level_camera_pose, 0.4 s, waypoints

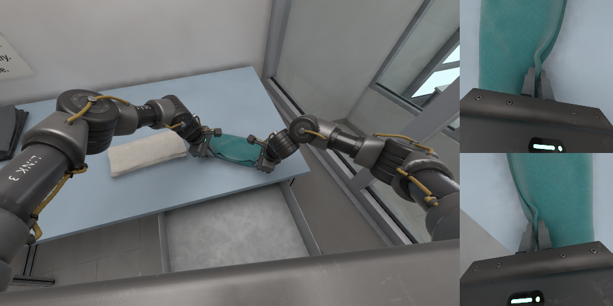R 108 709 429, -26 93 24, 25 -17 95, 9. L -74 709 477, 34 94 9, -24 18 -95, 8. Base. Head -6 56. Camera 1531, 0 83 56, 100 0 0
R527677357474593524525483595009 L481677369534594509476518405008 B500500500 E500500

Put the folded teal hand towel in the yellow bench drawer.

R527672361474593524524482595006 L481672373535593509476518405005 B501500500 E499499
